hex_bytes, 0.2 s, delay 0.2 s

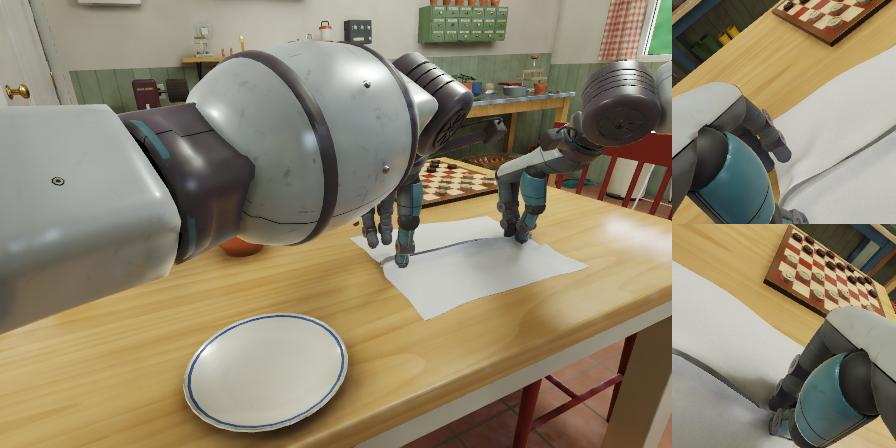R 308 281 625, -1 100 1, -29 -1 96, 0, tips 20 43 154, 29 62 155, 6 61 155. L 77 263 545, 1 100 0, 29 0 -96, 54, tips 21 -21 154, 30 -95 155, 6 -95 155. Camera 302, -2 38 92, 100 4 0

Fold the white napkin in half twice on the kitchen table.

800800800800800800FFF80080080080080080080080080080B7F47F98008008008C5800800800800800800800800800
